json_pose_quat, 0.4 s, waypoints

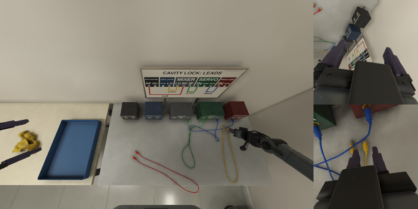R 395 -593 54, 45 -5 -89, -10 -100 1, 32. L 277 430 510, 54 -28 -79, 82 40 42, 94. Base. Head 0 64. Camera 222 0 871, 44 0 -90, 0 -100 0
{"right": {"position": [0.395, -0.593, 0.054], "rotation": [0.015, 0.971, -0.047, 0.235], "gripper": 0.032}, "left": {"position": [0.277, 0.430, 0.510], "rotation": [0.320, 0.547, 0.773, 0.043], "gripper": 0.094}, "base": [0.000, 0.000, 0.000], "head": [0.000, 1.118]}

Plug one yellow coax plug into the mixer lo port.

{"right": {"position": [0.412, -0.593, 0.017], "rotation": [0.010, 0.970, -0.052, 0.236]}, "head": [0.002, 1.118]}
